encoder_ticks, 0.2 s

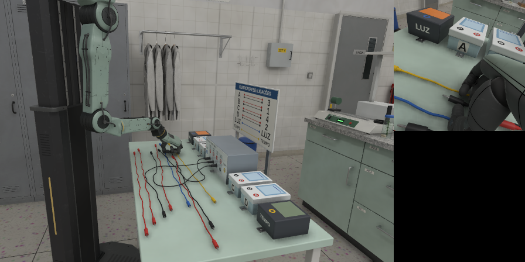R joints -67 -12 96 -14 -44 54, 256 411 0, -16 32 -93, 89 46 0, 9, tips 22 36 129, 24 76 130, 8 52 89, -13 49 79. Torso joints 771. Base. Camera 680 -1023 528, -18 95 -25, 98 20 3
1284,1913,3139,1887,1547,2658,9,22,36,129,24,76,130,8,52,89,-13,49,79,771,0,0,2048

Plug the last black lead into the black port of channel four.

1285,1914,3135,1890,1546,2656,2,22,41,129,24,72,131,8,53,90,-13,49,79,770,0,0,2048
